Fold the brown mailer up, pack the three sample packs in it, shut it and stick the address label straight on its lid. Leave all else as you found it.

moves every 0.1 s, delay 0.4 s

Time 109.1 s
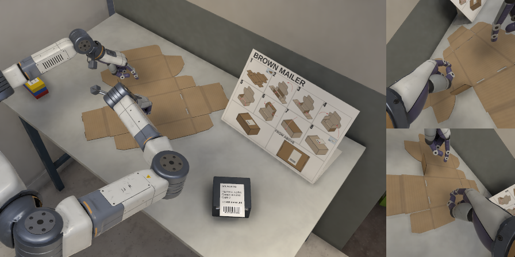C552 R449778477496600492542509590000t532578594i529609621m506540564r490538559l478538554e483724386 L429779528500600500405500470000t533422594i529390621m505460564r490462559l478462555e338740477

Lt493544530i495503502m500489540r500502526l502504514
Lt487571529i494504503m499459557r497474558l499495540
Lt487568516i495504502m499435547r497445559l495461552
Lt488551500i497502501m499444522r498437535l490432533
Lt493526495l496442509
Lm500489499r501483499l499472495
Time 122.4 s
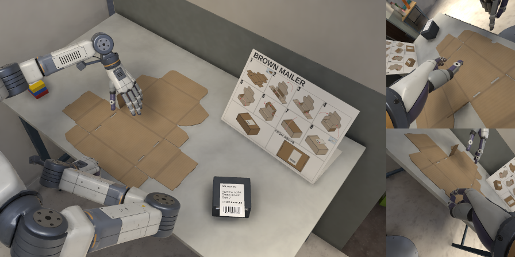C552 R411794425500600500548500588000t532578594i528609621m506540564r490538559l478538554e477751372 L434779500494600507433491574033t566407582i526362603m504355611r483367608l462388596e353732479

Lt481520516i502527518m501596457r507601475l514576490
Lt479517510m500557441r506575441l515569461
Li500510505m500515460r503528445l513533451
Lt493504501l506504470
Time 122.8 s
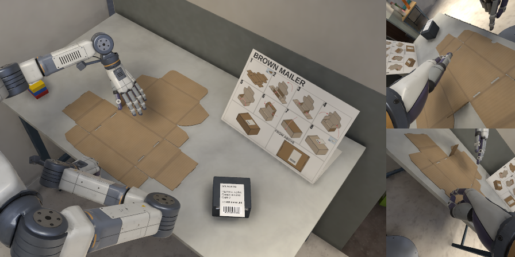C552 R411794425500600500548500588000t532578594i528609621m506540564r490538559l478538554e477751372 L434779500494600507433491574021t557399579i527362603m504364617r483363605l462384592e353732479

Lt499502501m500500493r500499494l500500493
L500503500m500499495l500500498
L500518500t500501500l500500499
L500535500499501500500
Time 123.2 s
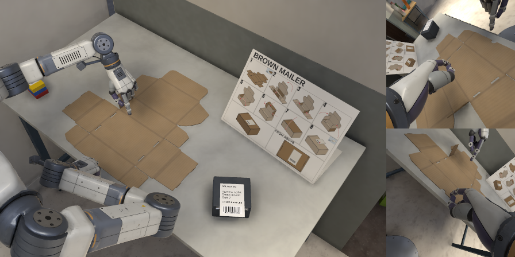C552 R411794425500600500548500588000t532578594i528609621m506540564r490538559l478538554e477751372 L434779500494600507433491574000t534420595i529388621m505460571r490463565l478463565e353732479

L499545500
L499544500
L499534500
L499525501501500500500
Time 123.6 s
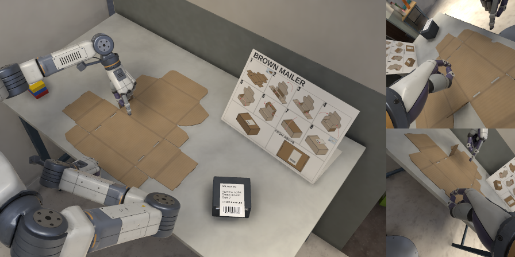C552 R411794425500600500548500588000t532578594i528609621m506540564r490538559l478538554e477751372 L434781500494600507433491574000t533421595i529390621m505460564r490462559l478463555e353733478

L496528505
L493536508
L493533506
R502502502499500500500 L496529501i497509504
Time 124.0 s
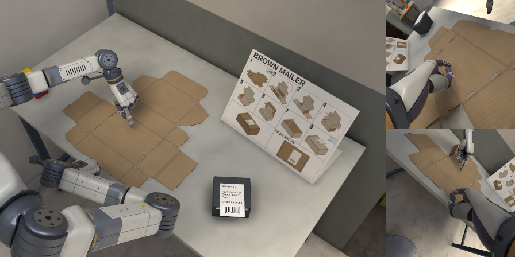C552 R411794425500600500548500588000t532578594i528609621m506540564r490538559l478538554e477751372 L433799501494600506434492574000t532421595i529390621m505460564r490462559l478463555e357740474

hold
Li498515507
Li498517508
R502500501 Li497519509
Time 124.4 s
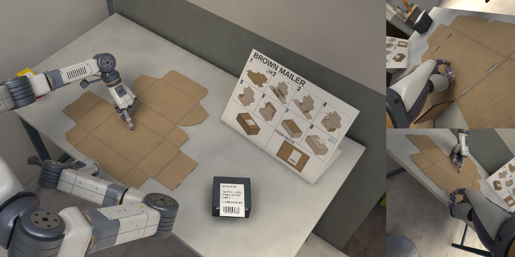C552 R410794424500600501548499588000t532578594i528609621m506540564r490538559l478538554e477751372 L431804503500600502433498575000t532421595i530378616m505460564r490462559l478463555e360740473

R503502502 Li498520509
R503512504 Li498521509
R503522506
R503525505 Li497521508
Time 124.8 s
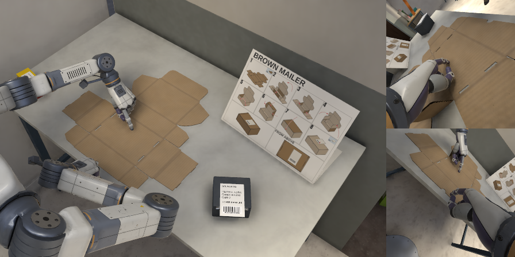C552 R410794424500600500548500588000t532578594i528609621m506540564r490538559l478538554e477751372 L432805503501600500434501575000t532421595i530378615m505460564r490462559l478463555e360740472

R504521504 Li497522508
R504514504e501501499 Li497523508
R505507506 Li497525509
R509504510 Li497526508
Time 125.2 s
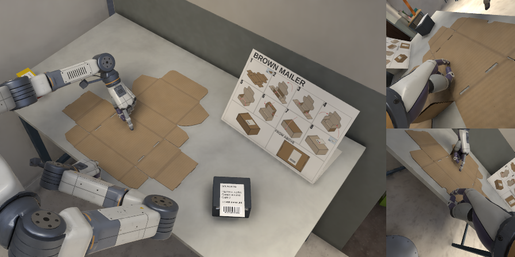C552 R411799425500600500548500588000t532578594i528609621m506540564r490538559l478538554e476752371 L432805503501600499434501575000t532421595i530381617m505460564r490462559l478463555e360740472

R512504514 Li497527508
R510503511 Li497525508
Ri501505499 Li497526508
R506504505 Li497527507
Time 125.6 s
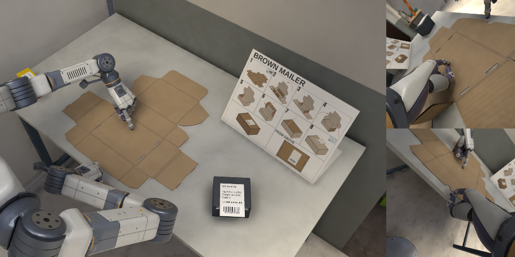C552 R411804426500600501548499588000t532578594i528610621m506540564r490538559l478538554e476753370 L432804502501600499434501575000t532421595i529382618m505460564r490462559l478463555e360740472

R506503505498501500500i500508498 Li497528507
R505503504501501498500i500510496 Li497529508
R504502503504501495500i500512496 Li497529507
R504500504506501494500i499513495 Li497530507
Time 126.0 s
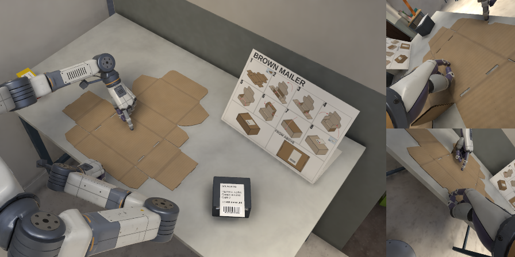C552 R413803429500600502547498588000t532578594i529603624m506540564r490538559l478538554e477752370 L432804502501600499434501575000t532421595i529384619m505460564r490462559l478463555e360740472

R504498505508501493500i498511496 Li497531507
R505497506509501493500i499514495e496500505
R506496506509501492500i498513496e496499506 Li497531507
R507494508509501493500i498514495e497498506 Li496531507
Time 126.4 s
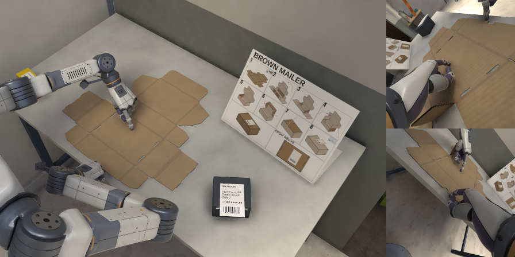C552 R413803429506600508547491588000t532578594i529603624m506540564r490538559l478538554e476753370 L433804502501600499434502575000t532421595i529385619m505460564r490462559l478463555e360740472

R508492509508502494500i498518493 Li496532507
R510490511506502495500i498519492
R509489510i500508496
R509487509500500500500i501495502
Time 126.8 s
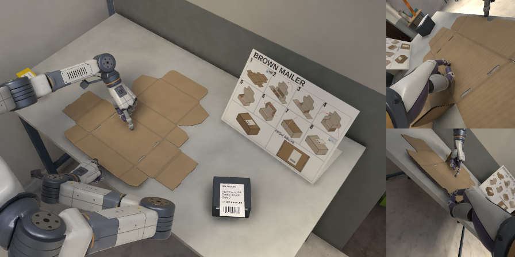C552 R413802429514597518545477586000t532578594i529602624m506540564r490538559l478538554e475753371 L433804502501600499434502575000t532421595i530386619m505460564r490462559l478463555e360740472

R512486509497500503500i501491504
R516486510495500505500i501493503
R518488512493500506500
R520493512493500505500e515484496
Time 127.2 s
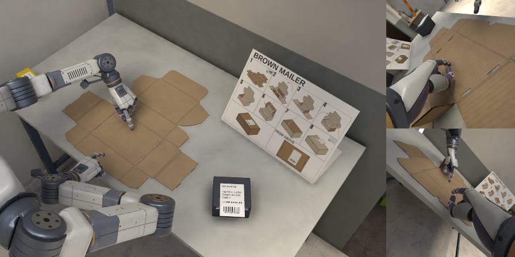C552 R416797432520595525544469584000t532578594i528618618m506540564r490538559l478538554e475752373 L433804502501600499434502575000t532421595i530386619m505460564r490462559l478463555e360740472

R521498512493500505500e514485495
R524501514495500504500e514487493
R525502515496500504500e513488492
R523503517496500503500 Li495532507
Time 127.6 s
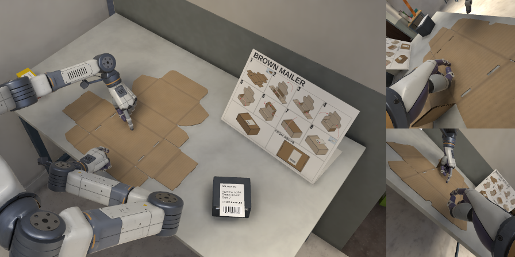C552 R422791435514597518546477586000t532578594i529610621m506540564r490538559l478538554e480747372 L433804502501600499434502575000t532421595i530386619m505460564r490462559l478463555e360740472

R519504519496500503500
R516507520496500503500
R515509519496500504500
R513512517495500504500
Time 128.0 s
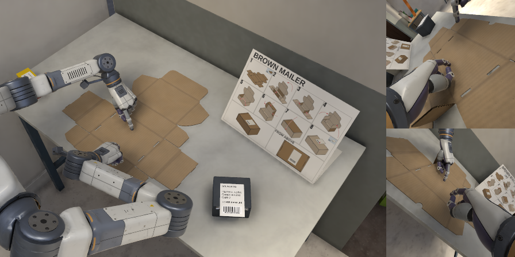C552 R432791440508599511547487587000t532578594i529610621m506540564r490538559l478538554e487740369 L433804502501600499434502575000t532421595i530386619m505460564r490462559l478463555e360740472

R512513515496500503500
R509512513496500503500 Li496531507
R507511510496500503500
R505507507
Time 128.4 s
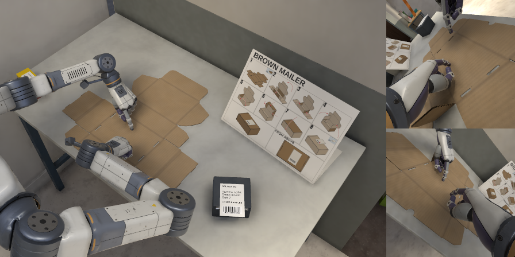C552 R436793446504600506547493588000t532578594i529610621m506540564r490538559l478538554e488739369 L433804501501600499434502575000t532421595i529386619m505460564r490462559l478463555e360740472

hold
hold
hold
hold
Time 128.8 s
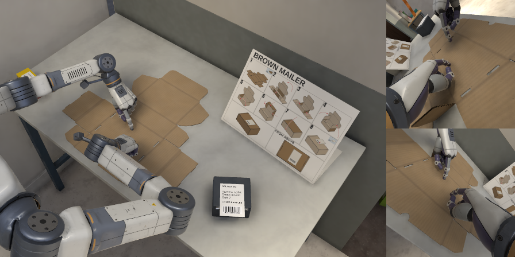C552 R439797449500600500547500588000t532578594i529610621m506540564r490538559l478538554e487739369 L433804502501600499434502575000t532421595i530386619m505460564r490462559l478463555e360740472

hold
R502503504
R503505505
R503505506e500498502
Re500497502
Li495531508
hold
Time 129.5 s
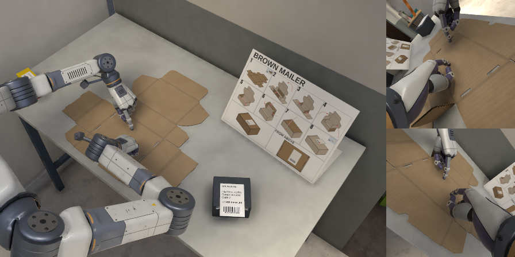C552 R439797449500600501548499588000t532578594i529610621m506540564r490538559l478538554e487739369 L433804502501600499434502575000t532421595i530386619m505460564r490462559l478463555e360740472

hold
R501491501 Li495533508
R500478500 Li495532507
R497465498
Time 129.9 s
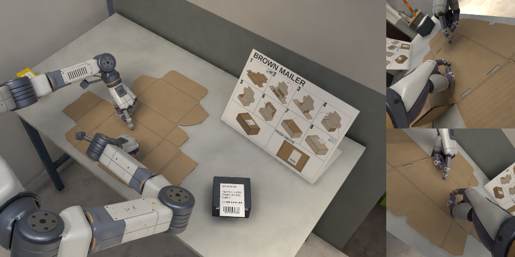C552 R440798450500600501548499588000t532578594i529610621m506540564r490538559l478538554e487738370 L433804502501600499434502575000t532421595i529386619m505460564r490462559l478463555e360740472

R492463494e506484506
R482471487e502489508 Li495533507
R473485480e495501508 Li495533507
R466497473e489510509 Li496534507
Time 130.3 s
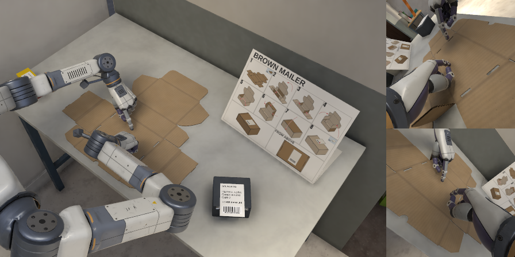C552 R439791449500600501548499588000t532578594i529610621m506540564r490538559l478538554e488737370 L433804502501600499434502575000t532421595i529386620m505460564r490462559l478463555e360740472

R462504470e485514511
R461508471e481518512
R465513474e480520510 Li495534506
R475524481e483520504
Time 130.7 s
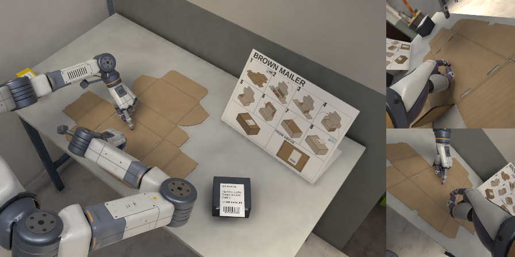C552 R428780440500600501548499588000t532578594i529610621m506540564r490538559l478538554e487735373 L433804501501600499434502575000t532421595i529386620m505460564r490462559l478463555e360740472

R485536489e487519498 Li495535506
R495545497e492518492 Li495535506
R500546502e495516489
R503537504e497511491
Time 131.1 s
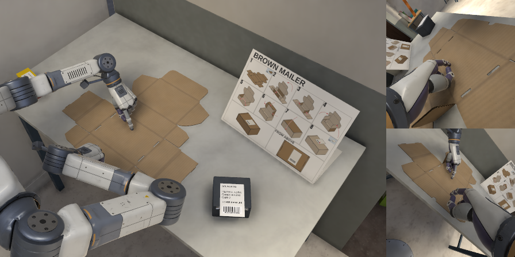C552 R414783428500600501547499588000t532578594i529610621m506540564r490538559l478538554e482740377 L433804501501600499434502575000t532421595i529387620m505460564r490462559l478463555e360740472

R503525505e498506495 Li495535506
R503514506
R505507507
R509506511
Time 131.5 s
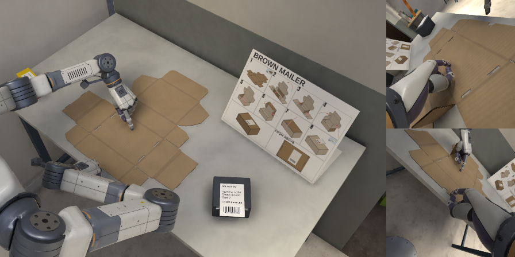C552 R411802426501600500548499588000t532578594i529610621m506540564r490538559l478538554e477749374 L433804501501600499434502575000t532421595i529387620m505460564r490462559l478463555e360740472

R513506516
R512506514
hold
R508507507i500509498
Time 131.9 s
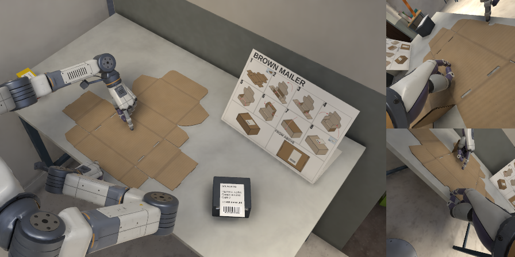C552 R412804427501600502547498588000t532578594i529610621m506540564r490538559l478538554e477749373 L433804501501600499434502575000t532421595i529388620m505460564r490462559l478463555e360740472

R507506506 Li497534506
R507506506499502498500i499512497
R506505505502502496500i499513496
R505504505505502494500i498514496 Li497535506
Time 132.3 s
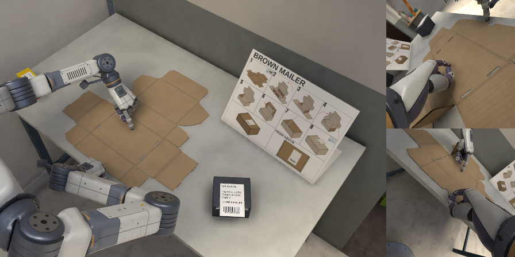C552 R413803430500600504547497588000t532578594i529600624m506540564r490538559l478538554e478748373 L433804501501600499434501575000t532421595i528388620m505460564r490462559l478463555e360740472

R506501506507502493500i498516495e495501505
R507498507508501492500i498517494e496499506
R508496508509501492500i497519493e496499506
R509495509509502493500i497520492
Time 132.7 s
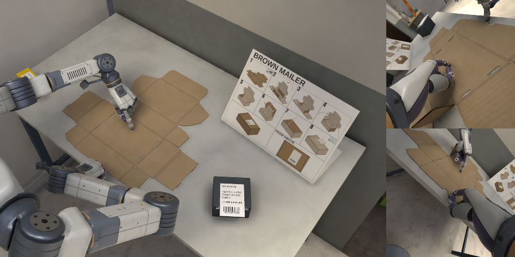C552 R413804430504600507547492588000t532578594i529599625m506540564r490538559l478538554e478749373 L433804501502600499434502575000t532421595i529388620m505460564r490462559l478463555e360740472

R510493511508503493500i497522492
R511490512506503495500i497523491
R512488513i498525491
R511488511499501501500i501505498
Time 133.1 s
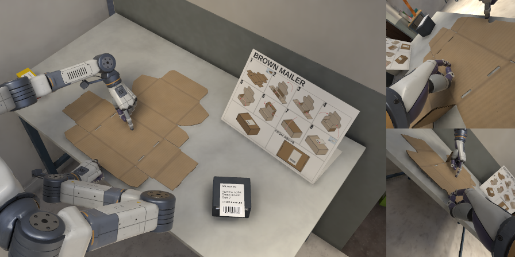C552 R414803430514597519544477587000t532578594i529598625m506540564r490538559l478538554e476749375 L433804501501600499434502575000t532421595i529388620m505460564r490462559l478463555e360740472

R512486509497500502500i503492504
R515486509495500504500i503491504e515484498
R517488510493500505500i501494503
R519493512493500506500i500496501
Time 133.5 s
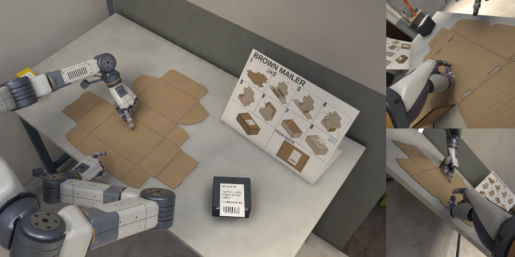C552 R417798433520595525545468584000t532578594i526622616m506540564r490538559l478538554e476749376 L433804501501600499434502575000t532421595i529388620m505460564r490462559l478463555e360740472

R520498513493500505500 Li497535506
R523501514494500504500
R525501515495500504500e514486492
R523503517496500504500e511487494
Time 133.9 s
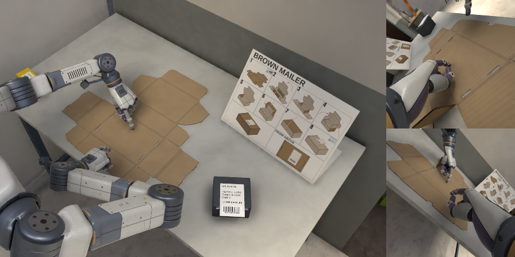C552 R423792436513598517546478586000t532578594i529612621m506540564r490538559l478538554e483742374 L433804501502600499433502575000t532421595i529388620m505460564r490462559l478463555e360740472

R519505519496500503500
R516508520496500503500
R514510519496500503500
R513512517496500503500
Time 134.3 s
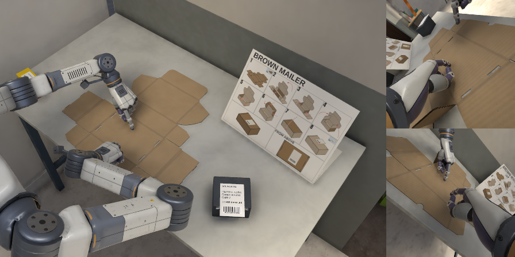C552 R432792441508599510547487587000t532578594i529610621m506540564r490538559l478538554e488736371 L433804501502600499433502575000t532421595i529388620m505460564r490462559l478463555e360740472

R511512515496500503500 Li497535506
R509512513496500504500
R507511511497500504500
R505507507498500502500
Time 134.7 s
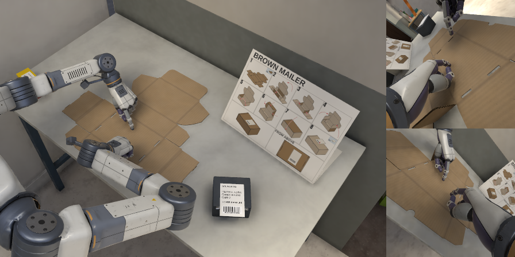C552 R437794447505600505548493588000t532578594i529610621m506540564r490538559l478538554e488735371 L433804501502600499433502575000t532421595i529388620m505460564r490462559l478463555e360740472

R503504504
hold
hold
R501491502e503491503
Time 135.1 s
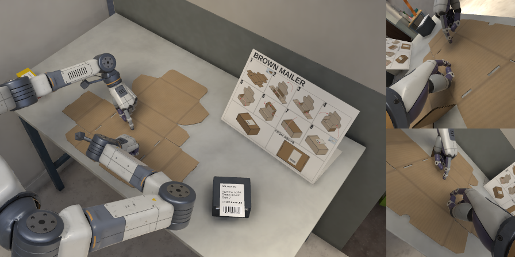C552 R440798450500600501548499588000t532578594i529610621m506540564r490538559l478538554e488735371 L433804501502600499433502575000t532421595i529388620m505460564r490462559l478463555e360740472

R500477501
R498465498499499500500
R493463494
R484471487e503489504
R475484480e498497507
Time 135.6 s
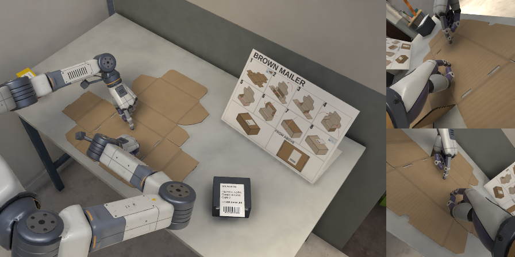C552 R440795450500600501548499588000t532578594i529610621m506540564r490538559l478538554e489732372 L433804501502600499433502575000t532421595i529388620m505460564r490462559l478463555e360740472

R466497473e492507509
R462504470e487514511
R462508470e483518512
R465513473e482520511
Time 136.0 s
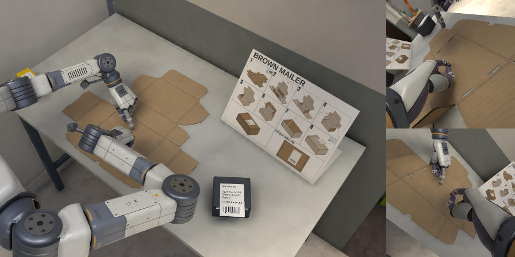C552 R434781445500600501547499588000t532578594i529610621m506540564r490538559l478538554e490728374 L433804501502600499433502575000t532421595i529388620m505460564r490462559l478463555e360740472

R474524481e484521506
R485536489e488521499
R494545497e492520493
R500545502e494517491
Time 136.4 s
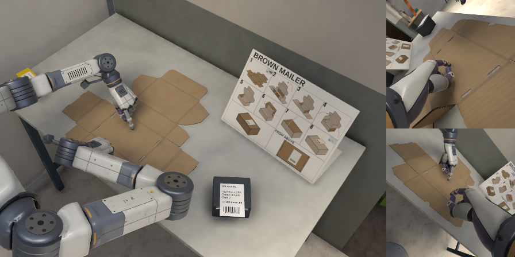C552 R421781433500600501547499588000t532578594i529610621m506540564r490538559l478538554e486733377 L433804501502600499433502575000t532421595i529388620m505460564r490462559l478463555e360740472

R503536505
R503524505
R503514505
R505507506
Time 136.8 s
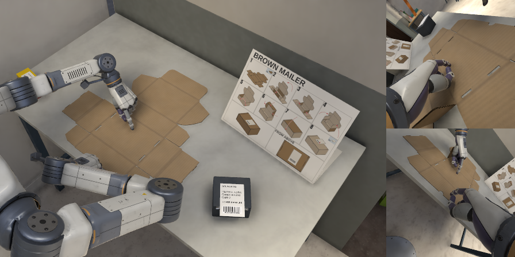C552 R412794426500600500547500588000t532578594i529610621m506540564r490538559l478538554e480742378 L433804501502600499433502574000t532421595i529388620m505460564r490462559l478463555e360740472

R508506510i500499501
R511506514
R510506512i500501500
hold
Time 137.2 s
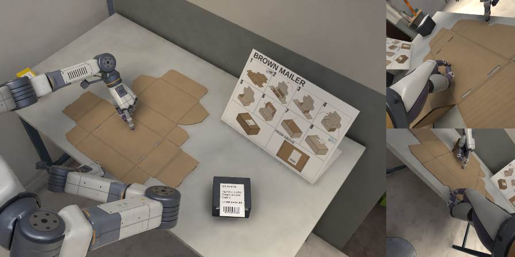C552 R413804427500600501547499588000t532578594i529611621m506540564r490538559l478538554e479745375 L433804501502600499433502574000t532421595i529388620m505460564r490462559l478463555e360740472

R507507507i500506499 Li499535506
R506506506497500500500i500507498
R506506505499501498500i500509497
R505505504502501496500i500511496e497500504
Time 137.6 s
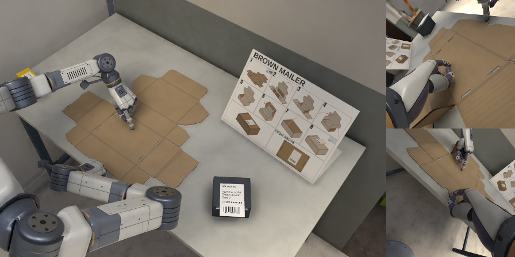C552 R414803429500600503546497589000t532578594i529602624m506540564r490538559l478538554e480745375 L433804501501600500433501574000t532421595i528388621m505460564r490462559l478463555e360740472

R504503504505501494500i499512496e496501505
R504500505507501493500i498512496e495502505
R505498506508501493500i498514496e494503504
R506496507509501493500i498515495e495501505
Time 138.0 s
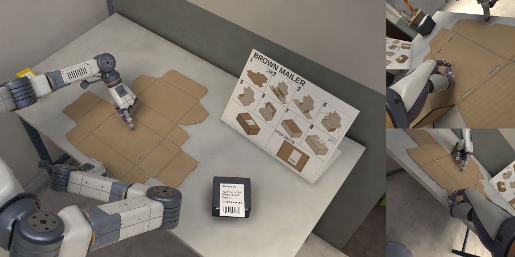C552 R415803429502600504546495589000t532578594i529600624m506540564r490538559l478538554e480745375 L433804501502600499433502574000t532421595i529388620m505460564r490462559l478463555e360740472

R507494509509502493500i498516494
R509492511508502494500i498519493
R510490512506502495500i498520493
R512488513i498522492
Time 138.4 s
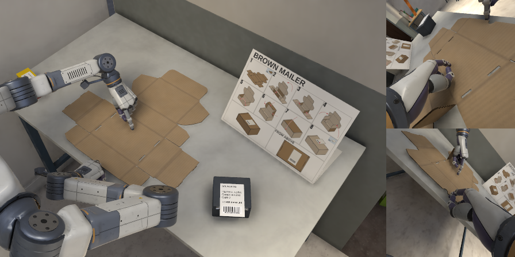C552 R415803429510598514544483588000t532578594i529600624m506540564r490538559l478538554e478746377 L433804501502600499433502574000t532421595i529388620m505460564r490462559l478463555e360740472

R515487514500502500500i498523492
R519487515497502502500i498524491
R523488517494502504500i498524490
R522489516492502505500i499519489e516481496
